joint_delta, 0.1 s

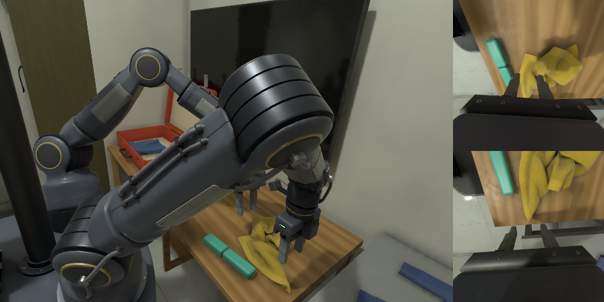R joints 35 31 32 103 -45 56 -70, 449 -306 123, 0 1 -100, 100 0 0, 50. L joints -40 58 -10 78 1 52 115, 475 -115 125, -2 -16 -99, 99 -15 0, 36. Torso joints 494. Base. Camera 14 -563 581, 58 71 -39, 79 -61 6

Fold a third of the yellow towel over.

R492528466506477460567497 L514524508511488472459496 B500500500
